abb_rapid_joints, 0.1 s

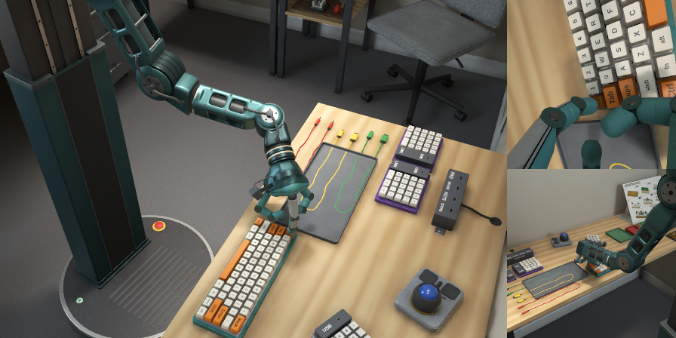R joints -17 17 65 -63 -56 -99, 571 15 848, 32 -24 -92, -71 58 -40, 10, tips 0 -1 152, 17 10 113, -17 10 113. Torso joints 780. Base. Camera 959 -689 1784, -42 60 -69, 82 57 0
MoveAbsJ [-16.8,17.1,65.2,-63.1,-55.6,-98.6], vmax, fine, tool0;
g_MoveTo 10.4;
Set_thumb [0.0,-1.2,152.5];
Set_index [16.6,9.6,112.6];
Set_middle [-17.3,10.0,112.7];
Set_torso [779.8];
Set_base [0.0,0.0,0.0];

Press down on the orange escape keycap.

MoveAbsJ [-16.6,16.8,66.1,-60.9,-56.2,-100.6], vmax, fine, tool0;
g_MoveTo 9.8;
Set_thumb [0.0,0.8,152.5];
Set_index [16.8,9.5,112.5];
Set_middle [-17.1,10.3,112.1];
Set_torso [778.3];
Set_base [0.1,0.0,0.0];
